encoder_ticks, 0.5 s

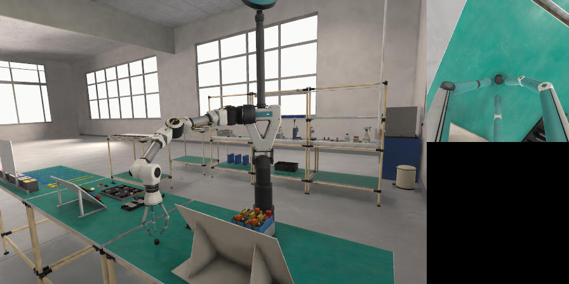R joints 81 59 -119 51 -69 59 17, 549 -558 61, 0 0 -100, -87 50 0, 34, tips 0 -23 199, 20 12 199, -21 12 199. Torso joints 539. Base. Camera 1536 -154 622, -98 -11 -14, -11 99 -4
2972,2722,691,2630,1267,2719,2242,34,0,-23,199,20,12,199,-21,12,199,539,0,0,2048

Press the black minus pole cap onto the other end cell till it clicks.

2898,2686,705,2571,1298,2675,2214,22,0,-16,199,15,9,199,-15,9,199,539,0,0,2048
